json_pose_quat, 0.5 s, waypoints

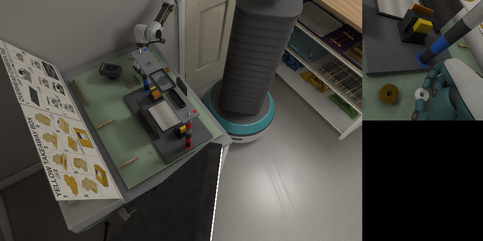R 397 -561 834, 0 1 -100, 100 8 0, 10, tips 18 29 107, 18 64 108, 6 45 65, -10 41 58, -22 41 53. Base. Camera 1307 -155 1948, -51 -12 -85, -22 98 -1
{"arm": {"position": [0.397, -0.561, 0.834], "rotation": [0.001, -0.679, -0.734, -0.002], "gripper": 0.010, "thumb": [0.018, 0.029, 0.107], "index": [0.018, 0.064, 0.108], "middle": [0.006, 0.045, 0.065], "ring": [-0.010, 0.041, 0.058], "little": [-0.022, 0.041, 0.053]}, "base": [0.000, 0.000, 0.000]}

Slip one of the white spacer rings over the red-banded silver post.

{"arm": {"position": [0.440, -0.598, 0.941], "rotation": [0.015, -0.733, -0.679, -0.021], "gripper": 0.000, "thumb": [0.017, 0.032, 0.105], "index": [0.019, 0.058, 0.106], "ring": [-0.010, 0.042, 0.057], "little": [-0.021, 0.040, 0.053]}}
